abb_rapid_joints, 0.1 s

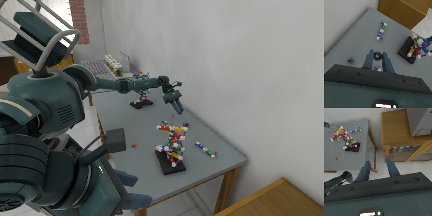R joints 84 81 -51 92 -69 81 -25, 480 -412 1132, 55 46 -70, 64 -77 0, 44. L joints 51 53 -37 89 -99 65 -20, 600 281 944, 54 -47 -70, -65 -76 0, 24. Torso joints 337. Base. Camera 529 -630 1429, -4 89 -46, 100 6 4
T_ROB_R: MoveAbsJ [83.5,81.4,-51.4,92.1,-68.8,81.1,-24.9], vmax, fine, tool0;
T_ROB_R: g_MoveTo 43.9;
T_ROB_L: MoveAbsJ [51.1,52.5,-36.5,89.3,-99.4,65.4,-19.6], vmax, fine, tool0;
T_ROB_L: g_MoveTo 23.9;
Set_torso [336.7];
Set_base [0.0,0.0,0.0];

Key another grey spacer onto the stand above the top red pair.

T_ROB_R: MoveAbsJ [83.5,81.5,-51.4,92.1,-68.8,81.0,-25.0], vmax, fine, tool0;
T_ROB_L: MoveAbsJ [56.5,48.4,-37.0,84.4,-91.6,73.3,-32.3], vmax, fine, tool0;
T_ROB_L: g_MoveTo 14.9;
Set_base [-0.1,0.3,0.0];
